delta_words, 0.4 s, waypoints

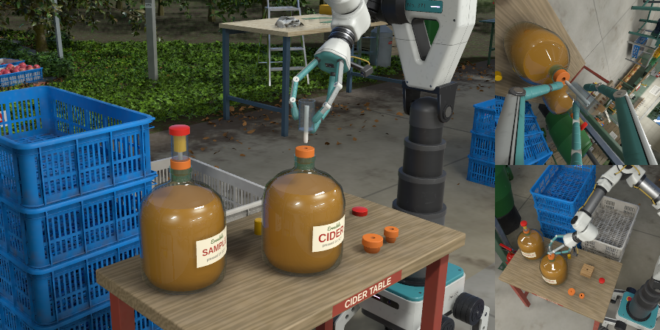R 133 353 1384, -38 68 -62, -34 -73 -59, 45, tips 0 -41 200, 21 9 203, -22 9 203. Camera 691, 0 32 95, 100 0 0

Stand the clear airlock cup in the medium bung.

R near 2 tipaway 0 close 15t500500499i486498497m514498497
